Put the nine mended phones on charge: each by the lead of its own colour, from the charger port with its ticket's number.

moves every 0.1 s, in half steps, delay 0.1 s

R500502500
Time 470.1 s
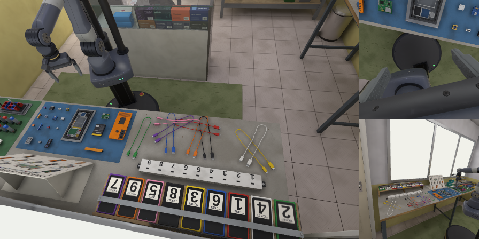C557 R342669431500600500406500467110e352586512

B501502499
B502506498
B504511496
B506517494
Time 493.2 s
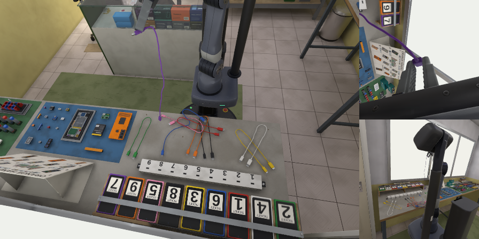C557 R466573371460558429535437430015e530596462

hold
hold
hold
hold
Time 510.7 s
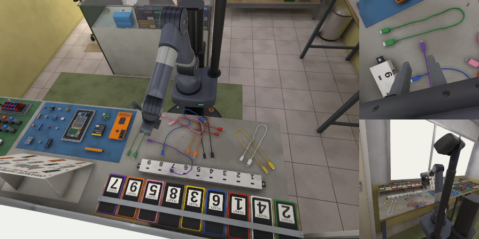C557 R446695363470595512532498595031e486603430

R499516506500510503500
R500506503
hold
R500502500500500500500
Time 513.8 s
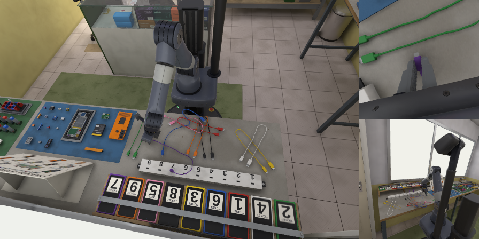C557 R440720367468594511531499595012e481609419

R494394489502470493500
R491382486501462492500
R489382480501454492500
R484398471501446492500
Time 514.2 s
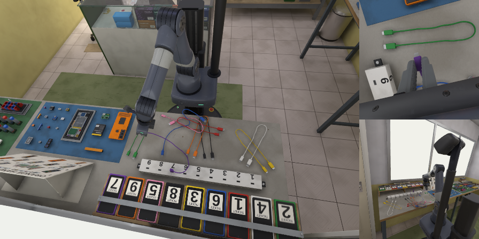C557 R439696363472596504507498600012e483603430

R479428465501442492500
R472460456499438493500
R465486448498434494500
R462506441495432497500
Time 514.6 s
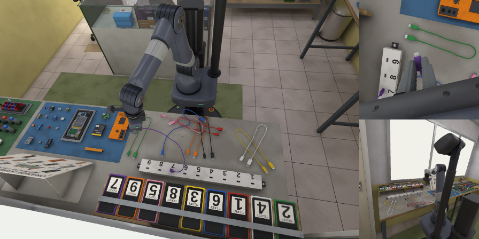C557 R434682355478597493463498593012e483602433

R461514439493430501500
R461518436493428504500
R463518439491430505500
R465526438489434506500
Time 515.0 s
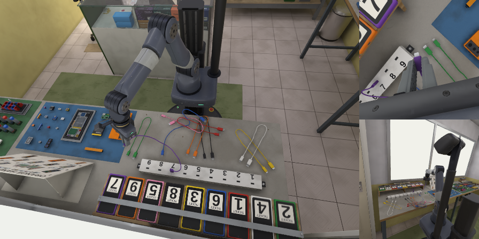C557 R425685341486597479421502562012e476607426

R468534441491442508500
R476546445492454506500
R484556449492466506500
R490554456494478505500
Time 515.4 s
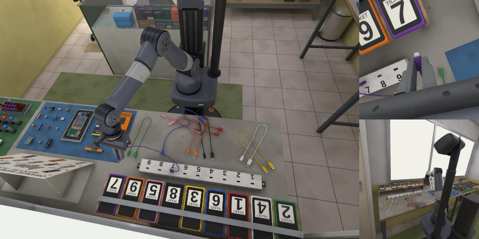C557 R419693328492595469403501526012e468614417

R495546465497486503500
R496528480498492501500
R498516491
R500506497
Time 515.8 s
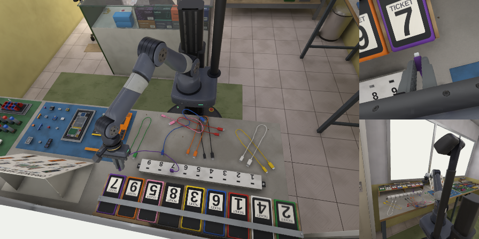C557 R418702322494594467401499516012e464620410

hold
hold
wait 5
R500498497
R501498492
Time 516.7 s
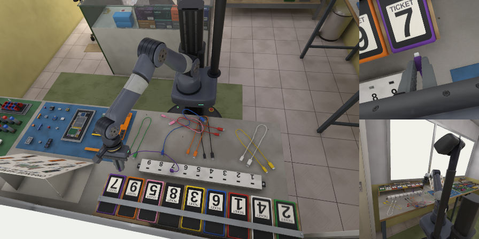C557 R418702321494594466401499517012e464621410

R501500492
R499500493
R498500494
R498500491
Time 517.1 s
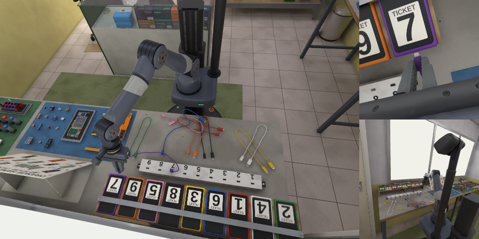C557 R418702319494594467401499517012e464622408

R498500488
R499502486
R497502484
R499502486
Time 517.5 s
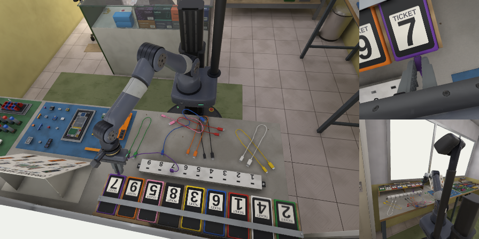C557 R417702317494594467401499517012e463624407

hold
hold
R499502493
R502500499496500501516
hold
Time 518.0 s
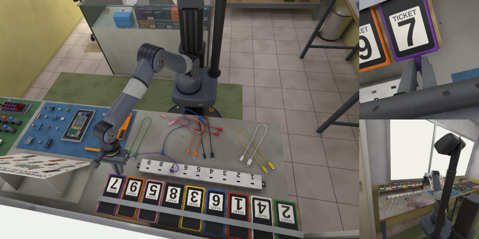C557 R417702317494594468401499517012e463625406

R501500502
hold
hold
R501490507
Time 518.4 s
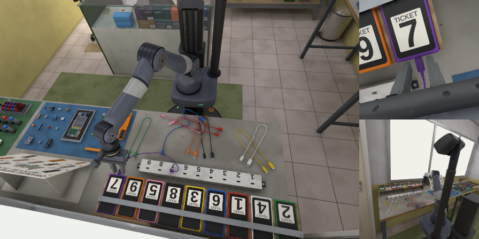C557 R417702317494594467401499517028e463624407

R503478513
R509462524
R518454534
R532456546
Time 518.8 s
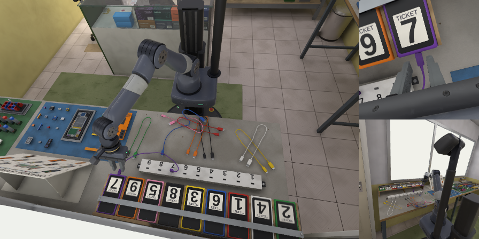C557 R418697319494594466401499517028e465621410

R548464556
R568478564
R580492569
R589500571
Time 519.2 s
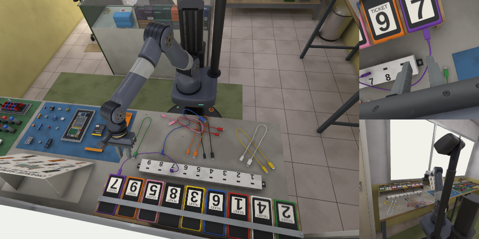C557 R428689331494594466401499517028e473610421

R596502576502500499503
R591512573
R583524567
R566536552
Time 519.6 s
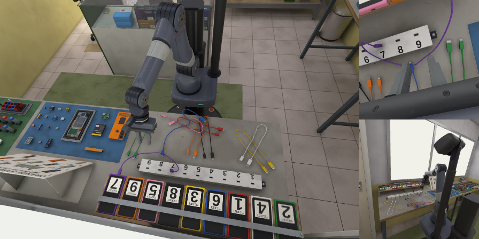C557 R448689346494594466401499517031e484601437

R550540539
R529536523
R514528511
R505516506
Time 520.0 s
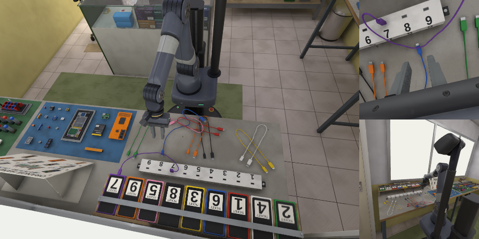C557 R460697355494594466401499517031e489598443

hold
hold
hold
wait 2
R499504498
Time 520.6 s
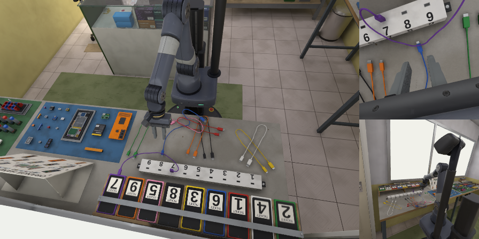C557 R460699356494594467401500517031e489599443

hold
hold
hold
R497516497500498500500
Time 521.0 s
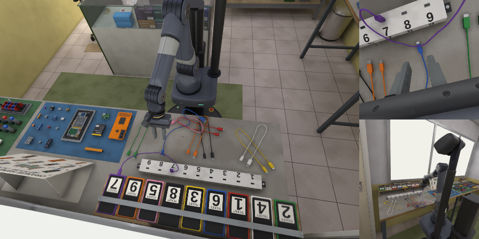C557 R460699355494594467401500517031e489599442

R496534493500496500497
R497558487500496500500
R499576483500494500500
R498582481500492500500
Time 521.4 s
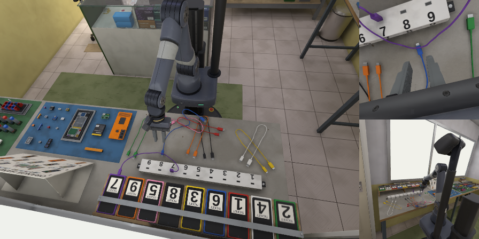C557 R460706354495594467401500514028e487600437

R496578483500494500500
R497562487500496500500
R499544493
R500528497
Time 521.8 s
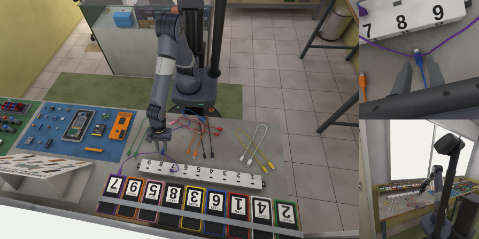C557 R459722350496594467400500510028e482606424

R499516498
R500508500
hold
hold
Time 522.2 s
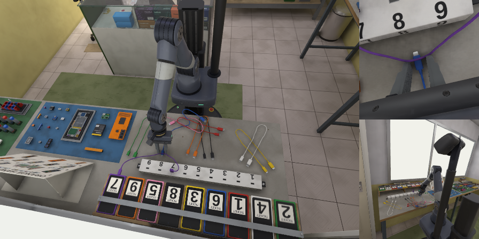C557 R459726349497594467400500509028e481608421

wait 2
R500502500
R499502498500502500500
R500502497
R500500497500502500497
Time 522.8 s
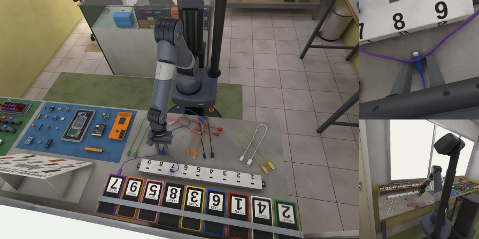C557 R459726349496594467401500510028e481608421

R499500498500502500508
hold
hold
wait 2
R501502502500500500490
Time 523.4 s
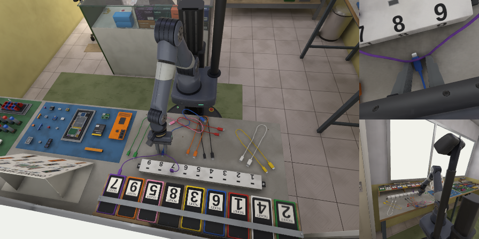C557 R459726348496594467401500511026e481608421

R501502502500500500490
R500502500500500500490
R498502501497500500492
R498502501499500498492
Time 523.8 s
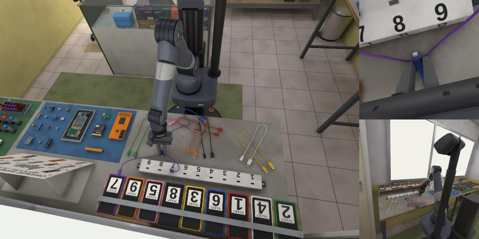C557 R459726348496594467401500511013e481608421

R500502503500500500494
R500502500501500502494
R500502500500500500494
hold
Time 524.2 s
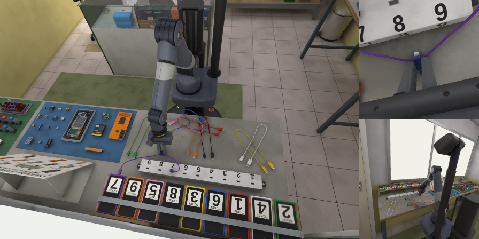C557 R459726348496594467401499511012e481608421

R500502503
hold
R499502506
R499500508
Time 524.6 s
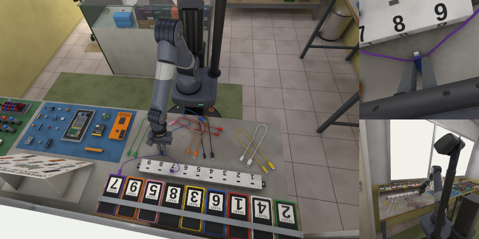C557 R459726348496594466401500511012e481608421

R499492514500504500500
R494482521500510500500
R485468523498520501500
R472454520498534501500
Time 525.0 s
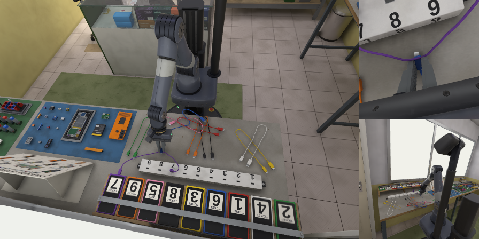C557 R458723351494594466401500517012e482606424

R460440514497544503500
R447430502494548505500
R436420491489546506500
R427416480488542507500
